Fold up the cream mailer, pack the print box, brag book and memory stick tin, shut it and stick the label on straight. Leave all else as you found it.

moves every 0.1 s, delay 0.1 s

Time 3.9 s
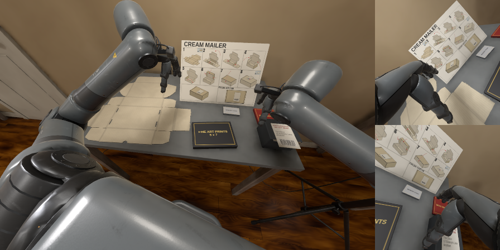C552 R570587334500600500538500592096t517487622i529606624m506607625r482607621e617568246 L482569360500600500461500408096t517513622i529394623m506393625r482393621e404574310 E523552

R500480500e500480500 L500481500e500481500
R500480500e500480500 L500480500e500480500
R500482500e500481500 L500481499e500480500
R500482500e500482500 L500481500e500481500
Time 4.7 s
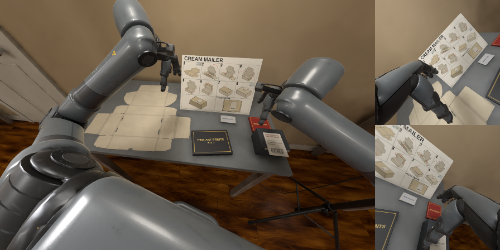C552 R570586334500600500538500592096t517487622i529606624m506607625r482607621e617568246 L482569360500600500461500408096t517513622i529394623m506393625r482393621e404574310 E523552

R500482499e500481499 L500482499e499481499
R500480500e500480500 L500480499e500480500
R500480500e500480500 L500480500e500480500
R500480500e500480500 L500480500e500481500
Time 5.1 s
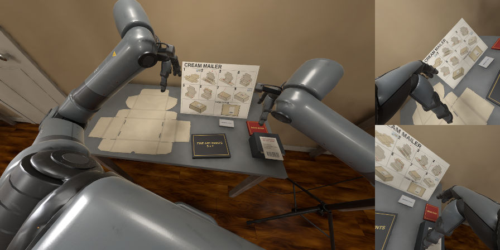C552 R570586334500600500538500592096t517487622i529606624m506607625r482607621e617568246 L482569359500600500461500408096t517513622i529394623m506393625r482393621e404574310 E523552

R500480500e500480500 L500480500e500480500
R500480500e500480500 L500480500e500480500
R500481500e500481500 L500481500e500480499
R500480500e500480500 L500480500e500480499
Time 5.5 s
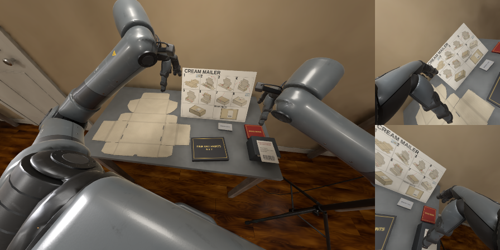C552 R570586334500600500538500592096t517487622i529606624m506607625r482607621e617568246 L482569360500600500461500408096t517513622i529394623m506393625r482393621e404574310 E523552

R500478500e500478500 L500478500e500478500
R500478500e500478500 L500478500e500478500
R500478499e500478500 L500478499e500479500
R500479499e500479500 L500479499e500479500
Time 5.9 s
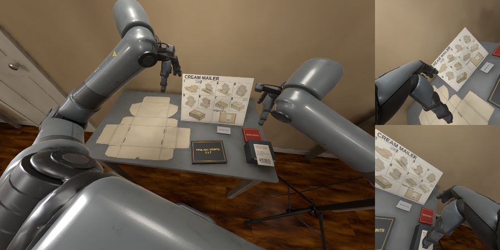C552 R570586334500600500538500592096t517487622i529606623m506607625r482607621e617568246 L482569360500600500461500408096t517513622i529394623m506393625r482393621e404574310 E523552

R500479500e500479500 L500479500e500479500
R500479500e500479500 L500479500e500479500
R500479500e500479500 L500480500e500480500
R500480500e500480500 L500480500e500480500
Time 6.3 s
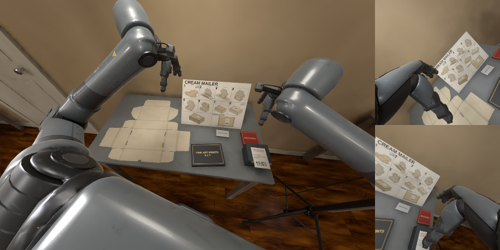C552 R570586334500600500538500592096t517487622i529606624m506607625r482607621e617568246 L482569360500600500461500408096t517513622i529394623m506393625r482393621e404574310 E523552

R500482500e500481499 L500481500e499481499
R500486500e500482498 L500485500e498482497
R500489500e500486498 L500490500e498487497
R500493500e500492500 L500494500
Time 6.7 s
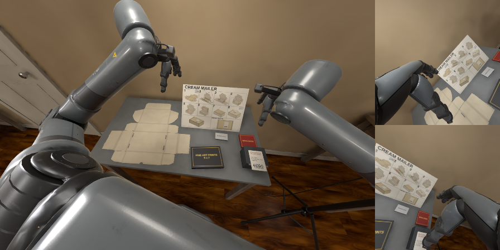C552 R570588334500600500538500592096t517487622i529606624m506607625r482607621e617569245 L482571360500600500461500408096t517513622i529394623m506393625r482393621e404575309 E523552

hold
R500499500
hold
hold
